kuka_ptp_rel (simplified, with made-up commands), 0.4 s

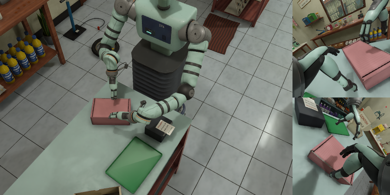R joints 31 17 -29 117 63 -118 58, 429 -57 938, -6 -3 -100, 86 50 -7, 60, tips 13 3 104, 18 76 105, 4 75 105. L joints 48 21 -18 68 103 -92 -2, 543 65 936, -26 -33 -91, -53 83 -15, 81, tips 13 19 98, 18 -98 99, 3 -98 100. Torso joints 298. Base. Camera 1151 578 2180, -51 -30 -80, -53 85 2

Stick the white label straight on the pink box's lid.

R: PTP_REL {A1 0.34, A2 -0.10, A3 0.11, A4 0.39, A5 0.73, A6 -1.06, A7 0.83}
R: GRIP(59.8)
L: PTP_REL {A1 0.05, A2 0.45, A3 -0.03, A4 0.76, A5 0.64, A6 -0.69, A7 0.56}
